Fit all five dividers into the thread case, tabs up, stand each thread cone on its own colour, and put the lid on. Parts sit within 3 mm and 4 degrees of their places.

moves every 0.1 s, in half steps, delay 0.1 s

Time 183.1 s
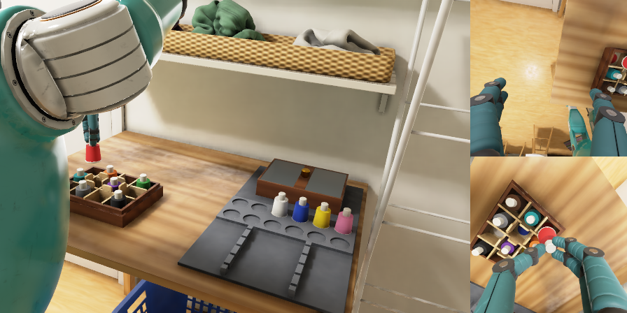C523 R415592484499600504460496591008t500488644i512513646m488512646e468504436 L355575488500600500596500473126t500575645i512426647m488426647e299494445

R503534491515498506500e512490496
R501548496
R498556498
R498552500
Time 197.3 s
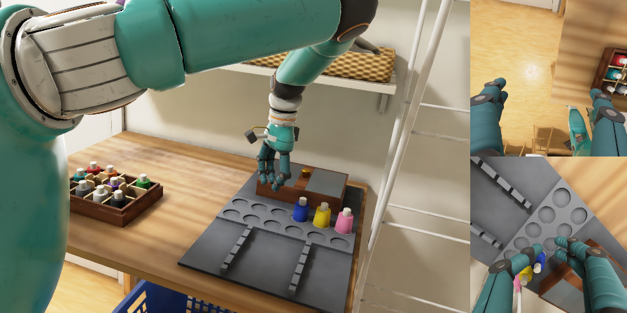C523 R533598453498600503460496591018t500482646i512517646m488517646e535501387 L355575488500600500596500473126t500575645i512426647m488426647e299493445

R573510503
R551520502
R529524502
R512516502
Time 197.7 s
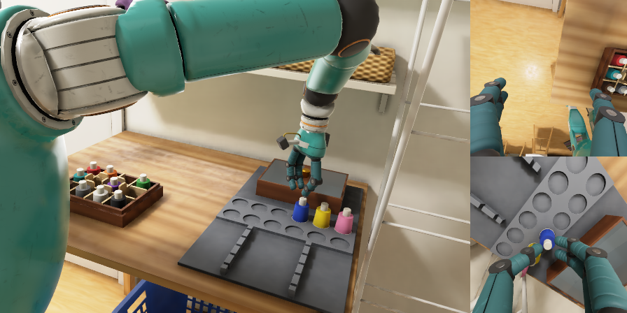C523 R549602453498600503460496591018t500482646i512517646m488517646e536508388 L355575488500600500596500473126t500575645i512426647m488426647e299494445

hold
R498500500
hold
hold
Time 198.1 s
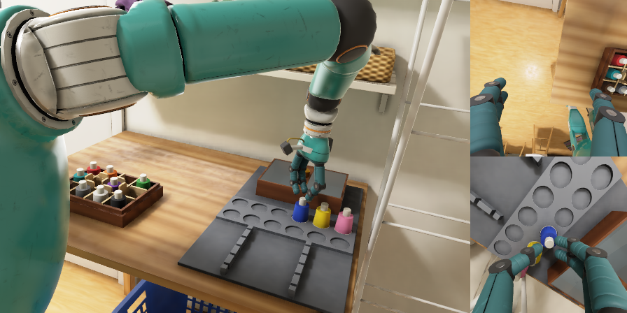C523 R550603453498600503460496591018t500482646i512517646m488517646e536508388 L355575488500600500596500473126t500575645i512426647m488426647e299494445

hold
R500514500
R500526500
R500528500
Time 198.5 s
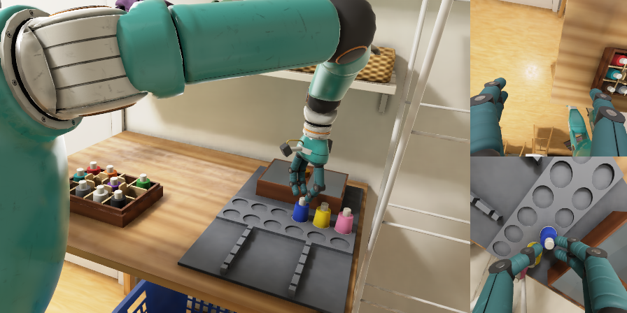C523 R550605453498600503460496591018t500482646i512517646m488517646e536509388 L355575488500600500596500473126t500575645i512426647m488426647e299494445

R500520500
R500510500
R500504500
Rm500501501
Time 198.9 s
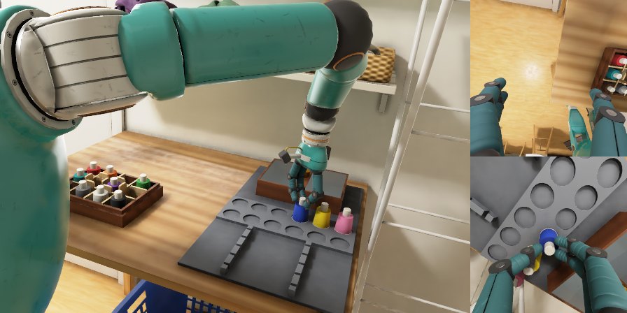C523 R550609453498600503460496591018t500482646i512517646m488516646e536511390 L355575488500600500596500473126t500575645i512426647m488426647e299494445

hold
Rt500505500i500496500m500498501
Rm500496501
Rt500505500i500496500
Rt500500499i500501500m500495500
Rm500494500
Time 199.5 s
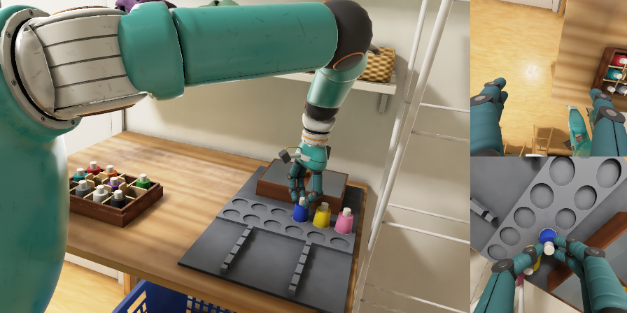C523 R550608454498600504460496591013t500485646i512516647m488514647e536511390 L355575488500600500596500473126t500575645i512426647m488426647e299494445

hold
Rt500503499i500498499m500500499
Rt500508497i500495498m500500499
Rt500512496i500492497m500497498
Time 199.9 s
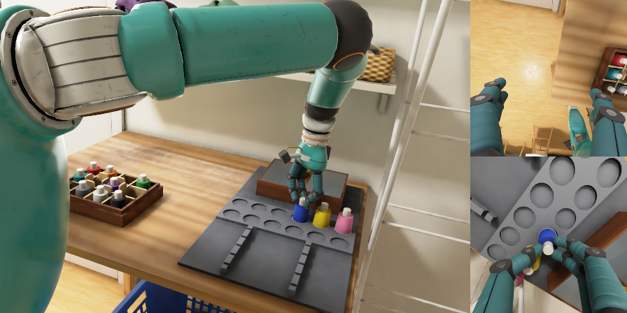C523 R550608454498600504460496591012t500484645i512516646m488510646e536511390 L355575488500600500596500473126t500575645i512426647m488426647e299494445

Rm500495498
R500500498i500492497m500494498
R500482500i500491497e498484498
R500460500i500493498
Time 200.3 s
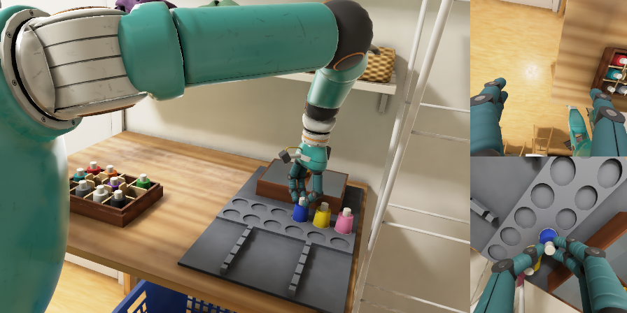C523 R550607453498600503460496591008t500487645i512511645m488512646e536510390 L355575488500600500596500473126t500575645i512426647m488426647e299494445

R494438501t500505498i500500501m500494498
R484428500
R457432507
R429444509i500499499e493462493
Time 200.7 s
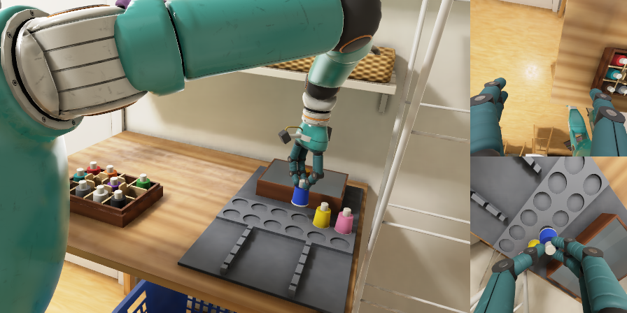C523 R547595454498600504460496591008t500487645i512512646m488512646e536505386 L355575488500600500596500473126t500575645i512426647m488426647e299494445

R405468511e487466508
R393488513e485476519
R388502511e482484529
R389502513e479484534
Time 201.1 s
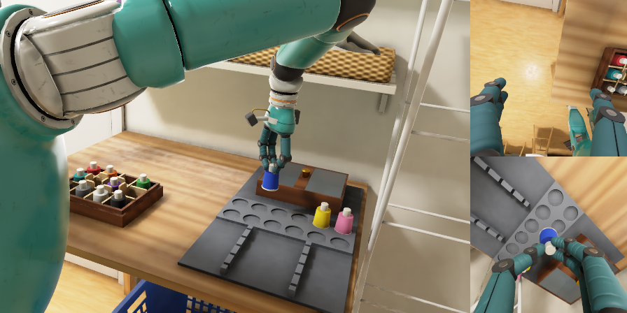C523 R526589456499600503460496591008t500487645i512512645m488512646e534498387 L355575488500600500596500473126t500575645i512426647m488426647e299493445

R389500513
R390498511
R388500511
R390500511e460486553
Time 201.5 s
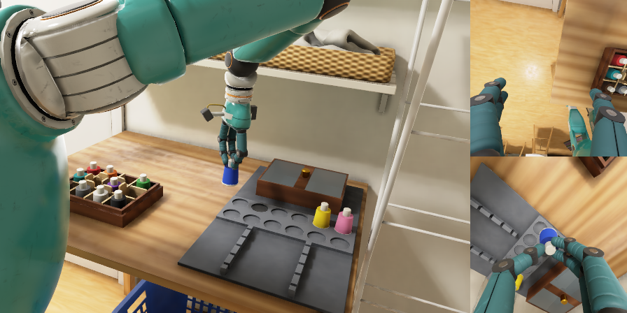C523 R503589459499600503460497591008t500487645i512512645m488512646e529495395 L355575488500600500596500473126t500575645i512426647m488426647e299493445

R388500511e452484556
R389500513e448488557
R389498513e444492557
R390502511e440500558
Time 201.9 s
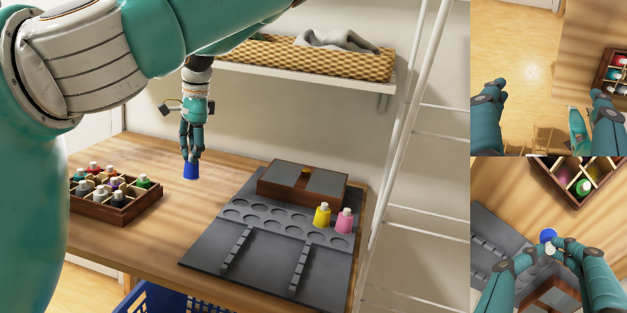C523 R479589461499600503460497591008t500487645i512512645m488512646e519492407 L355575489500600500596500473126t500575645i512426647m488426647e299493445

R388500511e436498555
R389498513e429496552
R390502511e427502550
R391500515e424506546
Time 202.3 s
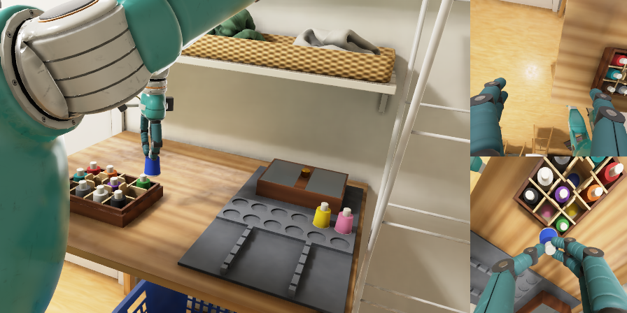C523 R455589464499600503460497591008t500487645i512512645m488512646e505491419 L355575488500600500596500473126t500575645i512426647m488426647e299494445

R395500512e421506541
R401500511e424508534
R410502510e432510529
R428508507e443512523
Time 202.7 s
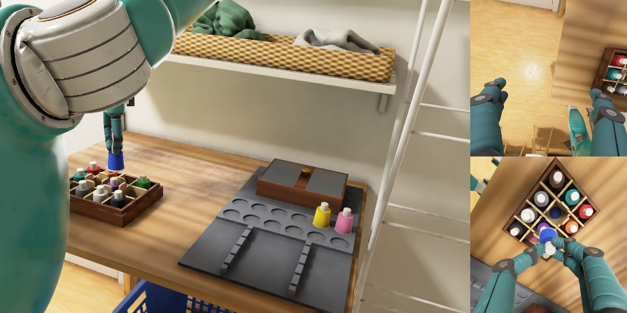C523 R432589466499600503459497591008t500487645i512512645m488512646e488492428 L355575489500600500596500473126t500575645i512426647m488426647e299493445

R450510506
R470512505
R486512502
hold
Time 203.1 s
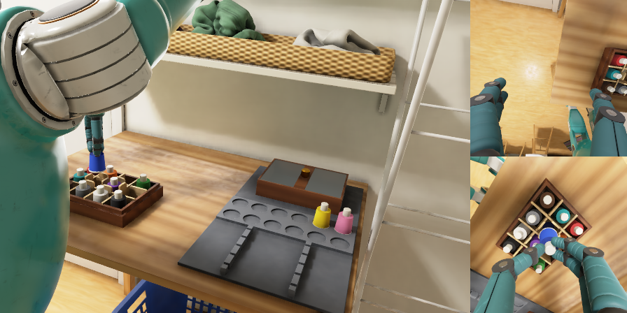C523 R422592467499600503460497591008t500487645i512512645m488512646e478495432 L355575488500600500596500473126t500575645i512426647m488426647e299494445

hold
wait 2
R500510498504498499500
R498524498506498499500
R498540498504500497500
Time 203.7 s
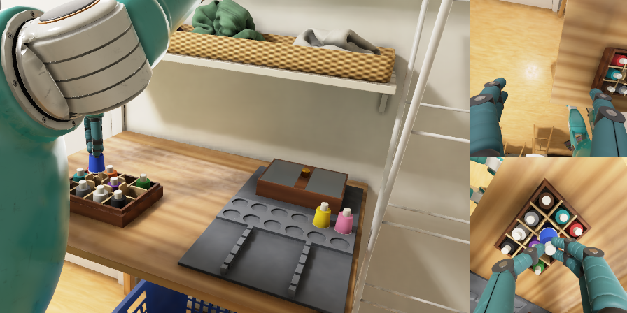C523 R422593468499600504459496591008t500487645i512512645m488512646e478496432 L355575488500600500596500473126t500575645i512426647m488426647e299494445

R500550500
R500554500502500500500
R500552498e489528508
R500540498e489522506
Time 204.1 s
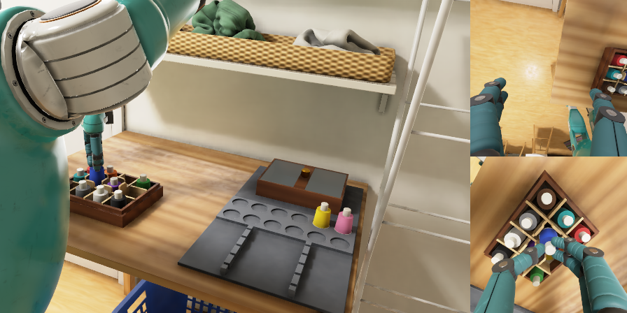C523 R422603468500600506459494591008t500487645i512512645m488512646e476502434 L355575489500600500596500473126t500575645i512426647m488426647e299494445

R500524500e494514503
R500512500e498508502
Re500502500
hold
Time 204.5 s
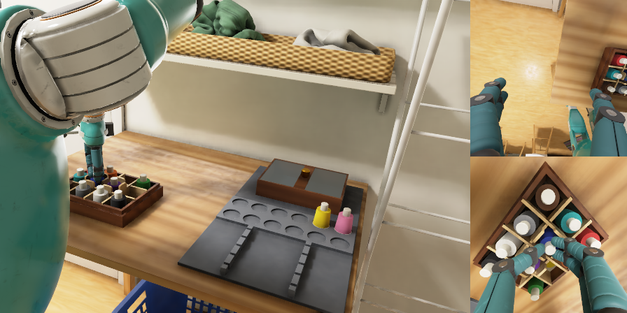C523 R422609467500600507459494591008t500487645i512512645m488512646e474505435 L355575488500600500596500473126t500575645i512426647m488426647e299494445

Rt500504499i500498500
Rt500503499m500495499
Rt500501500i500499500m500498500
Rt500499500i500501500m500501500
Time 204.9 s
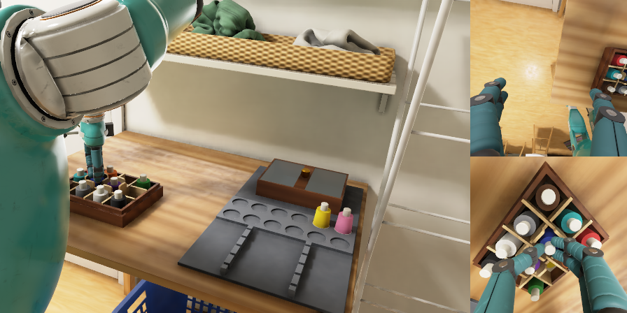C523 R422609467500600507459494591008t500486645i512511645m488512646e474505435 L355575488500600500596500473126t500575645i512426647m488426647e299493445

Rt500498500i500503500m500502500
Rt500497500i500504500m500503500
hold
hold
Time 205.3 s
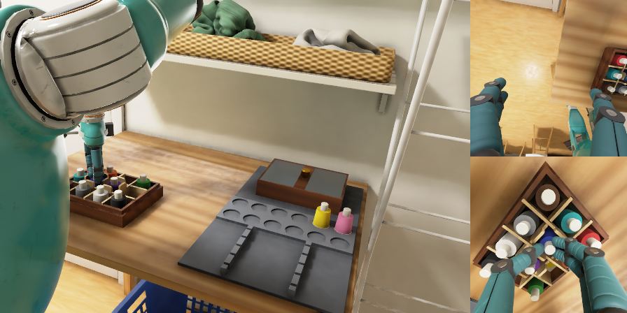C523 R422609467500600507459494591013t500484645i512513645m488514647e474505435 L355575488500600500596500473126t500575645i512426647m488426647e299493445

Rt500500499i500502500
R500496502i500502500m500501499
R500478502
R506458501i500502500
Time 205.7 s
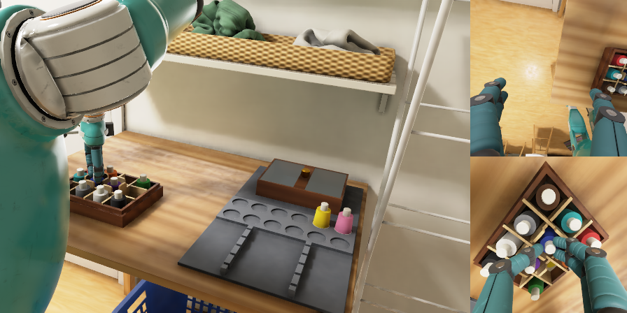C523 R422608467500600506459494591014t500483645i512515645m488514646e474505435 L355575488500600500596500473126t500575645i512426647m488426647e299493445

R534454495t500499501i500501501m500503501
R565462490e555462479
R591476488498500500500i500501501e573468472
R605488486t500499500i500501501e584480467
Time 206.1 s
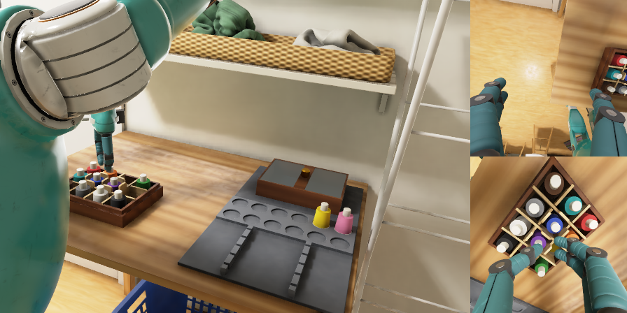C523 R431599466500600507459494591017t500482645i512516646m488517647e481498432 L355575488500600500596500473126t500575645i512426647m488426647e299494445

R611494487e587486460
R611500485e582492457
R613500484498500500500e580494453
R613500484e577498449
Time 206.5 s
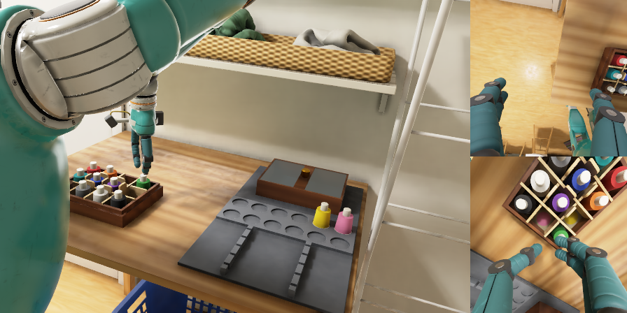C523 R455598463499600506459494591019t500481645i512517647m488517647e500495424 L355575488500600500596500473126t500575645i512426647m488426647e299494445

R613502484e573502446
R613500486e566502443
R611500485e562504442
R611502485498500500500e558508442
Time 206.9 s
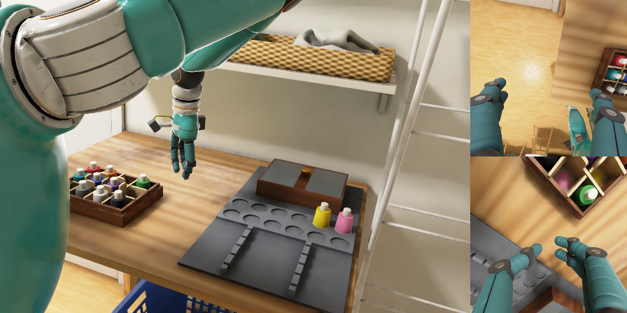C523 R480598460499600506459494591019t500481645i512517647m488517647e516494412 L355575488500600500596500473126t500575645i512426647m488426647e299493445

R611500487e550508444
R613498486e544508445
R611498485
R611504483498500498500
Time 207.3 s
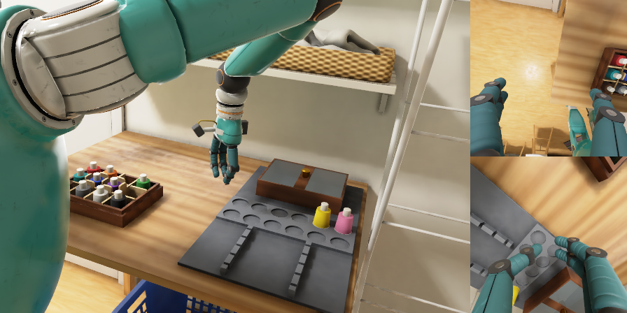C523 R504598457498600505459495591019t500481645i512517647m488517647e527496399 L355575488500600500596500473126t500575645i512426647m488426647e299493445

R612500489
R613500486e522512462
R613500486
R611500487498500500500
